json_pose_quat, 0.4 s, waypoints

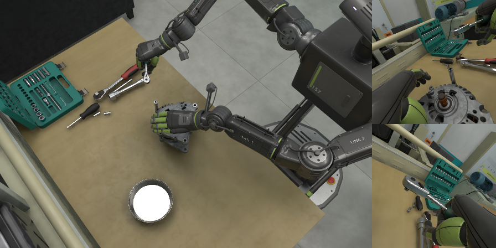R 472 -524 915, 29 -9 -95, 86 -41 30, 0, tips 29 51 118, 20 40 62, 5 41 64, -10 37 58, -21 32 53. L 505 -317 873, -5 -43 -90, -78 58 -23, 96, tips 17 23 116, 21 -117 117, 4 -117 118, -13 -118 115, -29 -115 94. Camera 855 181 1968, -30 -37 -88, -76 65 -1
{"right": {"position": [0.472, -0.524, 0.915], "rotation": [0.116, 0.834, 0.530, 0.099], "gripper": 0.000, "thumb": [0.029, 0.051, 0.118], "index": [0.020, 0.040, 0.062], "middle": [0.005, 0.041, 0.064], "ring": [-0.010, 0.037, 0.058], "little": [-0.021, 0.032, 0.053]}, "left": {"position": [0.505, -0.317, 0.873], "rotation": [0.117, 0.421, -0.880, 0.187], "gripper": 0.096, "thumb": [0.017, 0.023, 0.116], "index": [0.021, -0.117, 0.117], "middle": [0.004, -0.117, 0.118], "ring": [-0.013, -0.118, 0.115], "little": [-0.029, -0.115, 0.094]}}

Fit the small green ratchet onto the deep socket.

{"right": {"thumb": [0.029, 0.052, 0.118], "index": [0.020, 0.039, 0.063], "middle": [0.006, 0.041, 0.064], "ring": [-0.011, 0.040, 0.056], "little": [-0.019, 0.031, 0.053]}, "left": {"position": [0.499, -0.322, 0.876], "rotation": [0.090, 0.465, -0.858, 0.200], "thumb": [0.019, 0.023, 0.116], "index": [0.021, -0.116, 0.117], "ring": [-0.013, -0.119, 0.114]}}
